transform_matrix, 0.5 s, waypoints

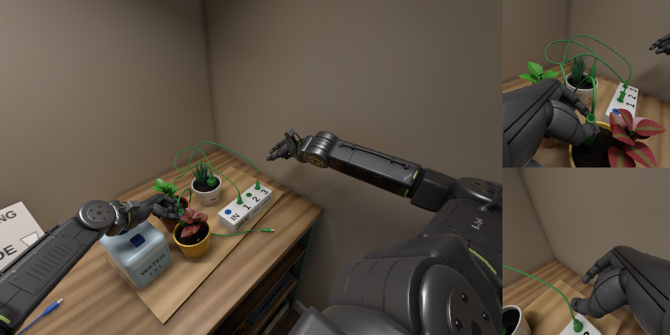R 484 -538 214, 67 36 -65, 47 -88 0, 14, tips 13 20 104, 13 58 105, 5 36 62, -8 34 56, -18 32 50. L 537 -230 148, -49 -59 -64, -76 64 0, 1, tips 14 -30 104, 14 -49 105, 5 -38 53, -8 -36 47, -18 -35 43. Base. Head -46 37. Camera 113 -65 622, 55 -57 -61, -72 -70 0
right matrix: 0.571 0.471 0.673 0.484 0.303 -0.882 0.361 -0.538 0.763 -0.002 -0.646 0.214; gripper: 0.014; thumb: 0.013 0.020 0.104; index: 0.013 0.058 0.105; middle: 0.005 0.036 0.062; ring: -0.008 0.034 0.056; little: -0.018 0.032 0.050
left matrix: -0.416 -0.764 -0.493 0.537 -0.490 0.645 -0.586 -0.230 0.766 -0.002 -0.643 0.148; gripper: 0.001; thumb: 0.014 -0.030 0.104; index: 0.014 -0.049 0.105; middle: 0.005 -0.038 0.053; ring: -0.008 -0.036 0.047; little: -0.018 -0.035 0.043
base: 0.000 0.000 0.000
head: -0.802 0.652

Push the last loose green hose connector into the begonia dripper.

right matrix: 0.571 0.471 0.672 0.484 0.303 -0.882 0.361 -0.539 0.763 -0.002 -0.646 0.214; ring: -0.008 0.034 0.055
left matrix: -0.458 -0.763 -0.457 0.535 -0.458 0.643 -0.615 -0.230 0.762 -0.072 -0.643 0.142; gripper: 0.000; thumb: 0.016 -0.055 0.092; index: 0.018 -0.024 0.091; little: -0.018 -0.034 0.043
base: 0.001 -0.001 0.000
